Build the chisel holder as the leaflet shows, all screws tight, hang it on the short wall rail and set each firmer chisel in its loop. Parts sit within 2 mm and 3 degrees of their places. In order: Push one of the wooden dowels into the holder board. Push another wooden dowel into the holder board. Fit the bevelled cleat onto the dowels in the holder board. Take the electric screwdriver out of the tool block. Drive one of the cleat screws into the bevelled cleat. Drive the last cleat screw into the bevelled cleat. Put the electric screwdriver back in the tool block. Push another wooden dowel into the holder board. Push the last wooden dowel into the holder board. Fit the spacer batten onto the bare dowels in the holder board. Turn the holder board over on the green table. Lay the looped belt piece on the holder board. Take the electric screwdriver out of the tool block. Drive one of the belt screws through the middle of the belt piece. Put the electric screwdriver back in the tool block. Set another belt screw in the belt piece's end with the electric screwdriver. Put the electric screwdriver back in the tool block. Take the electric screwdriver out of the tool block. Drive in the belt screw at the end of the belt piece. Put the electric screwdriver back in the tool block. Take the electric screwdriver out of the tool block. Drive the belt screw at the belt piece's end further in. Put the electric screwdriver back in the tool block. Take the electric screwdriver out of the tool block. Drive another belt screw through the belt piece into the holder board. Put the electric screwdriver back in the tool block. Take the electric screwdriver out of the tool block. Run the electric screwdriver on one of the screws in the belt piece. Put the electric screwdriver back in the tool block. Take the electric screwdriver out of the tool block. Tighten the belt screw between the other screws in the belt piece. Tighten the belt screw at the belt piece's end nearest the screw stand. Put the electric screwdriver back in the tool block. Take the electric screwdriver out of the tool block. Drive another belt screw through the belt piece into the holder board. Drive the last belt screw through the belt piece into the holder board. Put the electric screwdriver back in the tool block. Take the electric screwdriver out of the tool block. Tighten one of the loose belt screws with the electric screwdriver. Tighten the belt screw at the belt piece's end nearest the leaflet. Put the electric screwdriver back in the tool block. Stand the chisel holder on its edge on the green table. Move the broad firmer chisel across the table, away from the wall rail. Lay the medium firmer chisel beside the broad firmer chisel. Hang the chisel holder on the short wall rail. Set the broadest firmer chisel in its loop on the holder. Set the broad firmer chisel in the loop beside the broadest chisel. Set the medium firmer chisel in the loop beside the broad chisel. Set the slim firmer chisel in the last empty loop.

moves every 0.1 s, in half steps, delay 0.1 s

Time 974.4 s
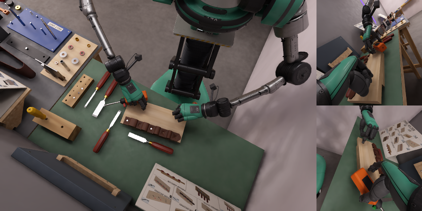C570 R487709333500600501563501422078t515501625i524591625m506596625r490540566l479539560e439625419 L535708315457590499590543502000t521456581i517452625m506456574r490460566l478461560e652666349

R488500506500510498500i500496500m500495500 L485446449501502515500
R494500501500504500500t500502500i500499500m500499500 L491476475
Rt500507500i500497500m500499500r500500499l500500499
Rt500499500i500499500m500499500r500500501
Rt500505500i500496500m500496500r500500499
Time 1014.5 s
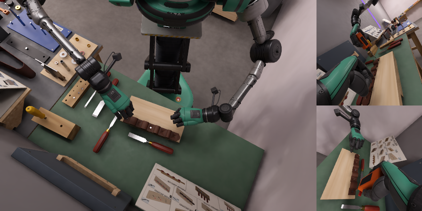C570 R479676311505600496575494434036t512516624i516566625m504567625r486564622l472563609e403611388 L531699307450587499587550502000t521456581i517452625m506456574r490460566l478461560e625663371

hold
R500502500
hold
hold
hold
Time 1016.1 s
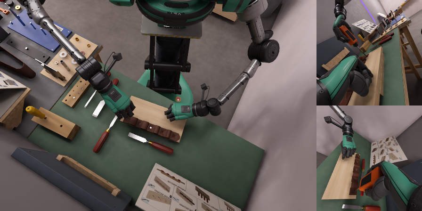C570 R479677311504600496575494434030t507522623i524565625m503570626r486561621l472562609e403611388 L526714317459591499591541502000t521456581i517452625m506456574r490460566l478461560e625665374

R498526501m501476493
Rt512541484i488476491m501474491r501497499l501494500 L499512498i500501500
R496530499t512541484i487476491m501472490r501497499l501496500
R495530497t513542484i487474490m500470490l500496500 Li500499500
Ri491470488m500470489
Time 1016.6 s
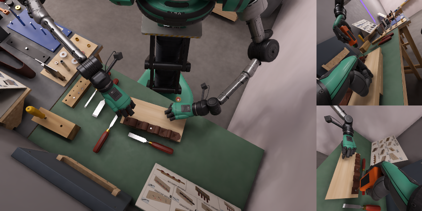C570 R479677312504600496575495434029t505524622i526564627m505572629r487557620l473554609e403611388 L526714318459591499591541502000t521456581i517453624m506456574r490460566l478461560e625665374

Rt514543483i495467487m501469489r501497499 Li500501500
R496528499i495466486m502468488
R499500494500500500500t514544482i497464486r501497499 L499502496500500500500
R497502493t514545481i496463485m498468487r501497499
Rt514547480i496463484m503467486 Li500499500
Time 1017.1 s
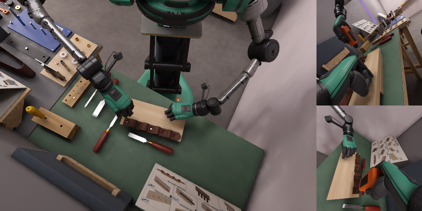C570 R479677312504600496576495435029t506522623i522564628m501570631r487555620l472552609e403611388 L527714318458591499591542502000t521456581i517453624m506456574r490460566l478461560e625665374

Ri496462484m503468486r501498500
Rt513550479m499470487
R496514499r501499500 Li500501500
R496516499t514553478m502471487r500498499
R497514497 Li500501500
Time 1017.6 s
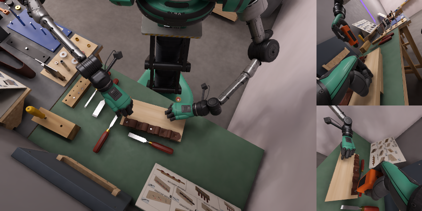C570 R480675311504600494576493435029t507518624i522560628m505564630r488551620l472552609e403611388 L527714317458591499591542502000t521456581i517452624m506456574r490460566l478461560e625666374

R496514499r500499500 Li500499500
R496514499
R496514499
R496512499r500499500
R494512499
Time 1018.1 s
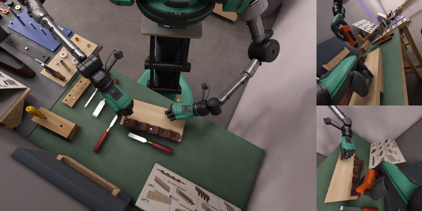C570 R481674311504600494576493435030t509517625i522560628m503562630r488550620l472552609e403610388 L527714317458591499591542502000t521457580i518455623m506456575r490460566l478461560e625665374

R494510499
R496512499r500499500
R494512499 L495502497
R488512497508502502500r500499500 L494496492502500499500
R484512496508502500500 L498484483502502500500
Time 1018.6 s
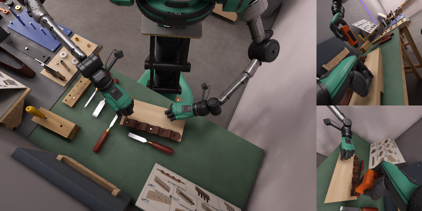C570 R481673311504600494575493435030t510517625i522560628m503562630r488548620l472552609e403610388 L527714317459591499591541502000t521457580i518455623m506456575r490460566l478461560e625665374

R486510497i496465484m502473487r500499500l500497500 L508462467501502506500i500498501
L519442455499500512500i499496501
Rr500499500 L525436454499500514500i500498501
L521446462499500512500i500498501
L511470478
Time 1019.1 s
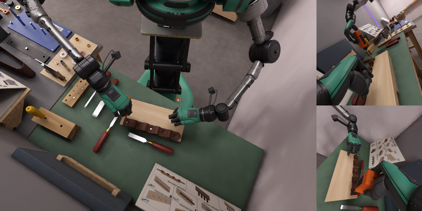C570 R479673310505600496575493434030t509517625i524560628m506563631r488547620l472549609e403610389 L530702308452588500587548501000t521456581i518454624m506456574r490460566l478461560e624664371

Li499499500
L499500498
Rt512556477m500470486r500499500
hold
Li500498501
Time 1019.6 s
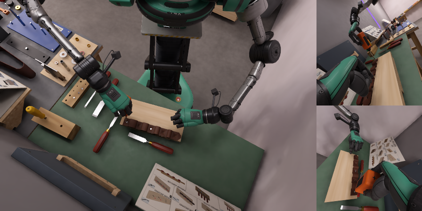C570 R479673310506600496575493434033t509515625i524561628m504564631r488547620l472549609e403610389 L531700307450587500587550501000t521456581i518454624m506456574r490460566l478461560e624663371

hold
hold
Rt512558477m502471486r500499500
hold
L497502497
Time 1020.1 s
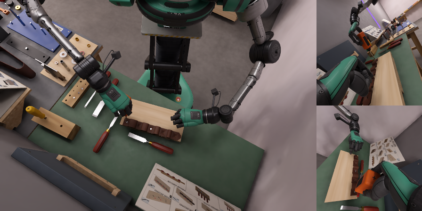C570 R479673310506600496575493434034t511514625i523562628m504564631r488546620l472549609e403610389 L531700307450587500587550501000t521456581i518452624m506456574r490460566l478461560e624663371

hold
Rr501499500
hold
hold
hold
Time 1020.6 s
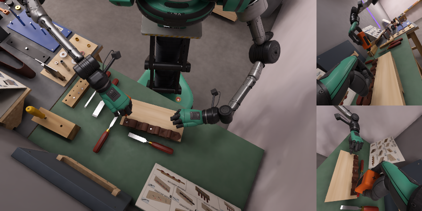C570 R479673310506600496575493434035t511513625i524562628m505564631r489544620l472549609e403610389 L531700306450587500587550501000t521456581i518452624m506456574r490460566l478461560e624663370

hold
hold
Rt513559477
hold
L498500500
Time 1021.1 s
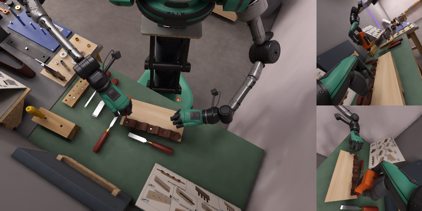C570 R479673310506600496575493434035t512513625i524562628m505564631r489544620l472549609e403610389 L531700306450587500587550501000t521456581i518452624m506456574r490460566l478461560e624663370

hold
hold
hold
hold
hold
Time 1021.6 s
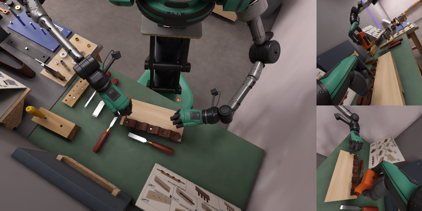C570 R479673310505600496575493434035t513513625i524562628m505564631r489544620l472549609e403610389 L531700306450587500587550501000t521456581i518452624m506456574r490460566l478461560e624663370

hold
hold
R496512501505500503500
hold
hold
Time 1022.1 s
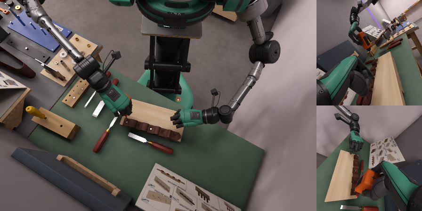C570 R479673310505600496575494434035t513513625i524562628m505564631r489544620l472549609e403610388 L531700306450587500587550501000t521456581i518452624m506456574r490460566l478461560e624663370

hold
hold
hold
hold
hold
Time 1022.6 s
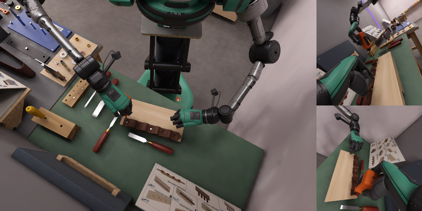C570 R479673310505600496575494434035t513513625i524562628m505564631r489544620l472549609e403610388 L531700306450587500587550501000t521456581i518452624m506456574r490460566l478461560e624663370

R480476499505502503500
R458446494
R430442484506504499500
R410466481509504498500
R396482478509504498500t507560476
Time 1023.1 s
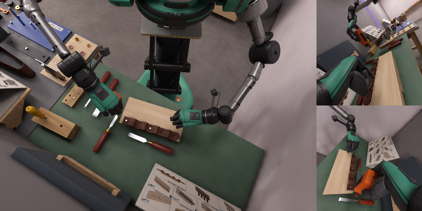C570 R469665308505600500574496433035t515512625i524562628m505563631r489544620l472549609e402610392 L530700306450587500587550501000t521456581i518452624m506456574r490460566l478461560e624663370

R394486478507504497500
R394488478507504497500
R395488476507504497500e501496502
R395488476507504497500e504494493
R395486476507504497500e506492485
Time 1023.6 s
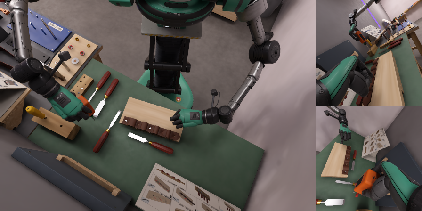C570 R441662303508599506571498430035t513513625i524562628m505563631r489544620l472549609e400612397 L530700306450587500587550501000t521456581i518452624m506456574r490460566l478461560e624663370

R396488478507504497500e507496479
R396486478506504499500e509492471
R396488478506504499500e513490462
R400490479507504497500e517490453
R420506483506504499500
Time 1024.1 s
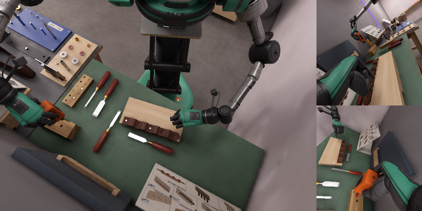C570 R414660297512599511569500428035t513513625i524562628m505563631r489544620l472549609e402610390 L530700306450587500587550501000t521456581i518452624m506456574r490460566l478461560e624663370

R445520489
R472516496502502500500
hold
hold
R502498500500500502500
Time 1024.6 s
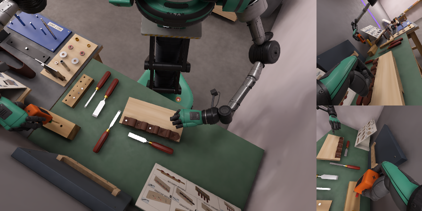C570 R404663295513598514568501426035t513513625i524562628m505563631r489544620l472549609e405610383 L530700306450587500587550501000t521456581i518452624m506456574r490460566l478461560e624663370

R500498500t507560477
hold
hold
hold
R502504500497500497500
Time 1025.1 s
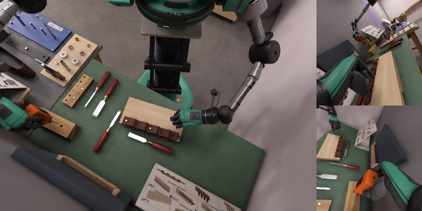C570 R403663295512598513568502426035t511513625i524562628m505563631r489544620l472549609e405610383 L530700306450587500587550501000t521456581i518452624m506456574r490460566l478461560e624663370

R500510500493500494500
R500510502
hold
hold
hold
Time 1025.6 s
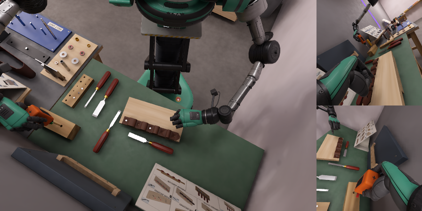C570 R404665295515598510568497426035t511513625i524562628m505563631r489544620l472549609e405612384 L530700306450587500587550501000t521456581i518452624m506456574r490460566l478461560e624663370

hold
R500504500
R500514500
R500518500
R500518500t510560477i495463484m501471485
R500528500
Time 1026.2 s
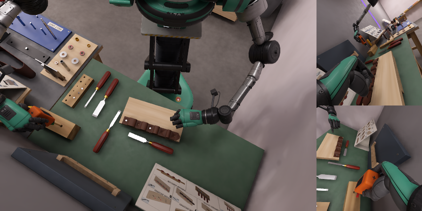C570 R403668295515598510568497426035t511513625i523562628m505563631r489544620l472549609e405613384 L530700306450587500587550501000t521456581i518452624m506456574r490460566l478461560e624663370

R500540500
R500546502
R500544502
R498536501
R500524502
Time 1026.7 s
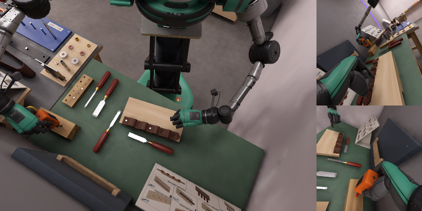C570 R404679295515598510568497427035t513513625i522562628m502563631r489544620l472549609e405616382 L530700306450587500587550501000t521456581i518452624m506456574r490460566l478461560e624663370

R500512502
hold
Rt507560477
hold
hold
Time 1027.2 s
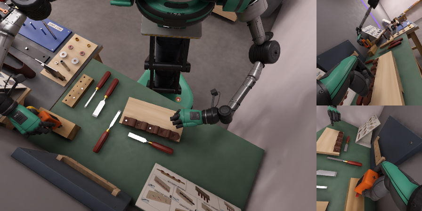C570 R404682295515598510568497426035t513513625i522562628m502563631r489544620l472549609e405617382 L530700306450587500587550501000t521456581i518452624m506456574r490460566l478461560e624663370

hold
R498496501
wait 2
R498498501t503548487i498473491m502482493
Rt501517499i499490498m501492498
Rt500499500i501500500m500501500r500501500
Ri501501500r500502500l500502500
Rt501499499i500502500m500502499r500503500l500503500
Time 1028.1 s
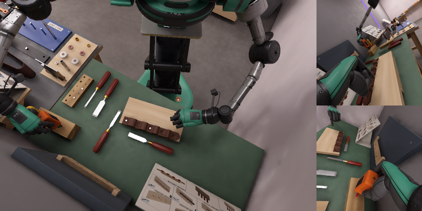C570 R403682295515598510568497426038t512510626i521563628m502564631r489544619l472549609e405617382 L530700306450587500587550501000t521456581i518452624m506456574r490460566l478461560e624663370

Rt501499499i500503500m500502499r500503500l500504500
Ri500509500m501505498r500508501l500507500
Rt502502499i499512497m501510497r499519502l499514500
Rt502501499i499517493m501511497r499524502l499518501
Rt502497500i500511496m501511497r499524501l500521500
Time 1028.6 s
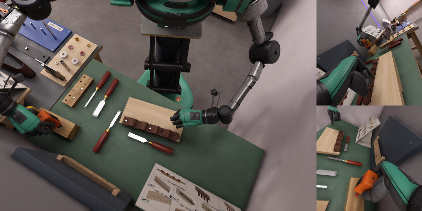C570 R403682295515598510568498426046t513509624i521569629m503570629r489555621l472558609e405617382 L530700306450587500587550501000t521456581i518452624m506456574r490460566l478461560e624663370

Rt501492500i500513499m501512498l499520500
Rt500490501i500510502m500511499r500516500l501518499
Rt500495500
Rt500501500
Rt500504500l501502500
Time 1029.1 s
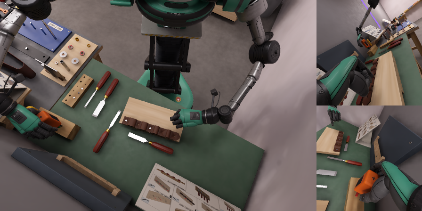C570 R403682295515598510568498426073t515500625i521588626m504587626r488586622l472589609e405617382 L530700306450587500587550501000t521456581i518452624m506456574r490460566l478461560e624663370

Rt500504500
hold
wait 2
R501508506494498507500
R501516515491494514500e486490532
R501520521488492518500
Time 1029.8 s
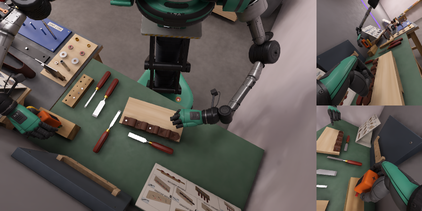C570 R403682296513599509568498427068t515505624i521589626m504588626r488588622l473589609e405617383 L530700306450587500587550501000t521456581i518452624m506456574r490460566l478461560e624663370

R500520518488492516500
R499520512493496511500
R501516504
R502510500
hold
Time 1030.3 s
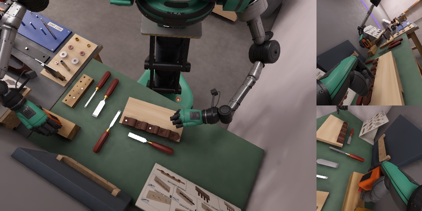C570 R403687299501600502572501430068t515505624i521589626m504588626r488588622l473589609e402616390 L530700306450587500587550501000t521456581i518452624m506456574r490460566l478461560e624663370

hold
hold
hold
hold
hold
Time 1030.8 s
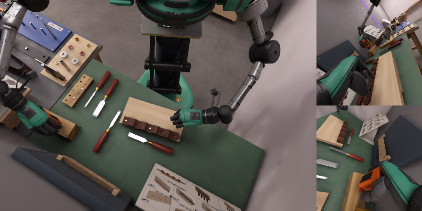C570 R403687299502600502572500430068t515505624i521589626m504588626r488588622l473589609e402617390 L530700306450587500587550501000t521456581i518452624m506456574r490460566l478461560e624663370

hold
hold
hold
hold
hold
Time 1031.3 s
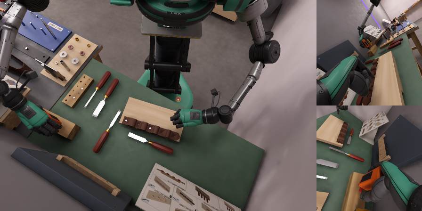C570 R403687299502600502572500430068t515505624i521589626m504588626r488588622l473589609e402617390 L531700306450587500587550501000t521456581i518452624m506456574r490460566l478461560e624663370

hold
hold
hold
hold
hold
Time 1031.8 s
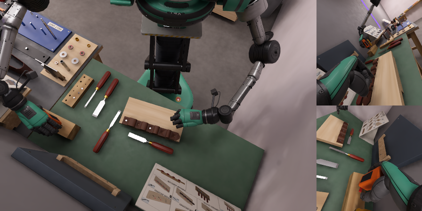C570 R403687299502600502572500430068t515505624i521589626m504588626r488588622l473589609e402617390 L531700306450587500587550501000t521456581i518452624m506456574r490460566l478461560e624663370

hold
hold
hold
hold
hold
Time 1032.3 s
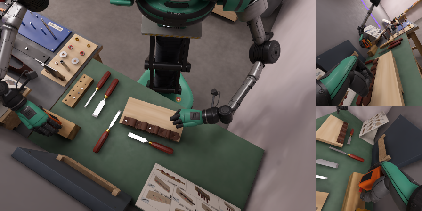C570 R403687299502600502572500430068t515505624i521589626m504588626r488588622l473589609e402617390 L531700306450587500587550501000t521456581i518452624m506456574r490460566l478461560e624663370

hold
hold
hold
hold
R498504500t500506500i500497500m500494500r500495500l500496500
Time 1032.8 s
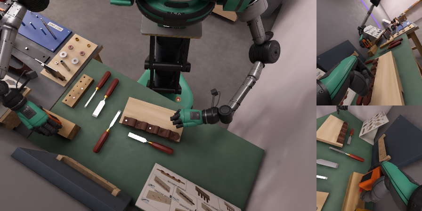C570 R403687299502600502572500430068t515505624i521589626m504588626r488588622l473589609e402617390 L531700306450587500587550501000t521456581i518452624m506456574r490460566l478461560e624663370

R498502500t500511500i500491500m500489500r500489500l500491500
Rt500512500i500490500m500488500r500488500l499492499
Rt500511500i501490500m500489500r500490500l499495498
Rt500497500i501495500m500494500
Ri500494499m500500499l500496500
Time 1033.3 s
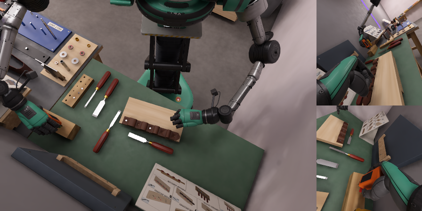C570 R403687299501600502572500430045t515517624i521578626m504577626r488576622l472579609e402617390 L530700306450587500587550501000t521456581i518452624m506456574r490460566l478461560e624663370

Rt501507499m501496499r500496500l500493500
Rt502529494i499489498m501493498r500497500
Rt504542487i499482496m500488497r500496499l500497500
Ri499479495m500486496r500493498
R498500500t502529490i500480495m500485496r500494498l500498500
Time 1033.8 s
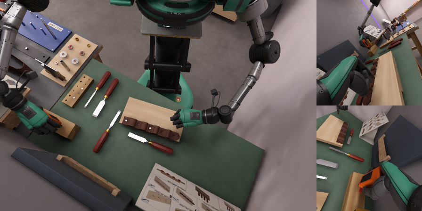C570 R403687299502600502572500430037t516523624i521575625m504576626r488573622l472572609e402617390 L531700306450587500587550501000t521456581i518452624m506456574r490460566l478461560e624663370

R498478500t501523494i500483497m501487497r500495499
R498452501t500518496i500486498m501491498r501497499
R498434501500500500500t499512497i500490498m500492498r501498500
R500428502t498508498i500492498m500494498
R501428502t498505499i500494499r500499500
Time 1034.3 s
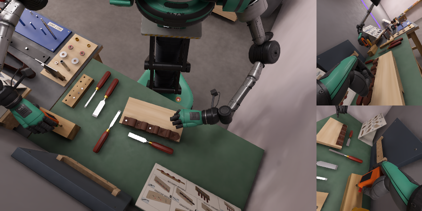C570 R402680299502600502572500430037t516523624i521574626m504575626r488571622l472570609e402615392 L530700306450587500587550501000t521456581i518452624m506456574r490460566l478461560e624663370

R502434500t498504499i500495499m500495499
R500456500t498506499i500494499m500494498r500498499
Rt499508498
Rt499510498i500494499
Rt499511498i500493499m500494499
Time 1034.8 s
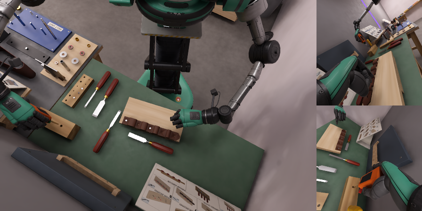C570 R402667299502600502572500430038t515521624i521574625m504574626r487571621l472570609e401613393 L530700306450587500587550501000t521456581i518452624m506456574r490460566l478461560e624663370

Rt500513498i500492499
hold
Rt500512498i499493499
Rt500509498i499494499r501499500
Rt499507499i500495499m501495498
Rt499506499i500496499
Rr500499500
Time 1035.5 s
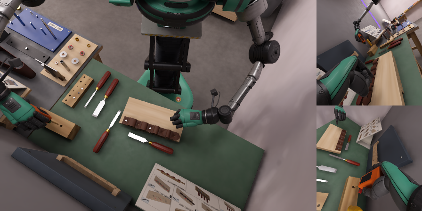C570 R402668299502600502572501430038t515521624i521573626m504574626r488571622l472570609e401613393 L530700306450587500587550501000t521456581i518452624m506456574r490460566l478461560e624663370

R502498500
Rt500509498i500495499
R502496500t500510498
Ri500494499m500494498r500498500
Rt500511498
R521498505 L500498502
R561502510r501498499 L495498503
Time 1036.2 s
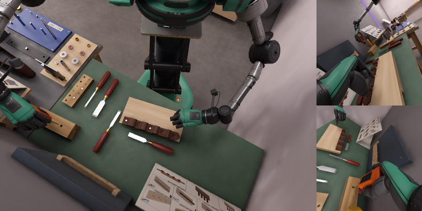C570 R403668299502600502572501430038t515521624i521573625m504574626r487571622l472570609e401613393 L530700306450587500587550501000t521456581i518452624m506456574r490460566l478461560e624663370

R595504514 L495498503
R609504515498500500500 L497498503
R609502515 L500498502
R607502515e498494508 Le500502500
R608502513
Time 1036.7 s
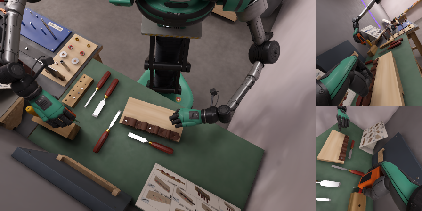C570 R428669302501600502572500430038t515521624i521573625m504574626r488571621l472570609e400614398 L529700307450587500587550501000t521456581i518452624m506456574r490460566l478461560e624663370

R608502513499500498500
R609504515
R607504517
R607504517498500500500
R607506515e508488465
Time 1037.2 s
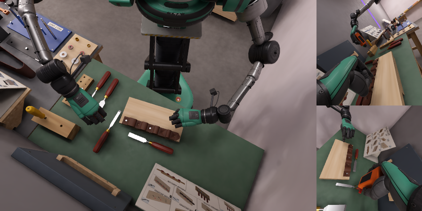C570 R456671305502600501572499430038t515521624i521573625m504574626r488571621l472570609e400613396 L529700307450587500587550501000t521456581i518452624m506456574r490460566l478461560e624663370

R597510514e511486461
R575518511e511490463
R550520507e510496474
R522510503e503500488
Re500500498
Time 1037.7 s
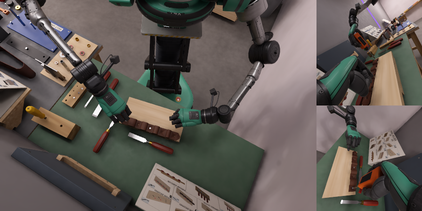C570 R476675308502600501572499430038t515521624i521573625m504574626r488571621l472570609e403611387 L529700307450587500587550501000t521456581i518452624m506456574r490460566l478461560e624663370

R498498501498500500500
Rt501511498r500499500
hold
hold
hold
hold
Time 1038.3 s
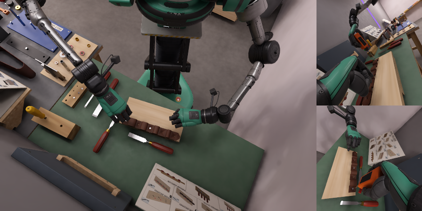C570 R476675308502600500572498430038t515521624i521573625m504574626r488571622l472570609e403611387 L529700307450587500587550501000t521456581i518452624m506456574r490460566l478461560e624663370

L501498502
hold
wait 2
R500502502 L491520521501500496500
R498508501 L482542541500500490500e508502510
L478554552499498485500
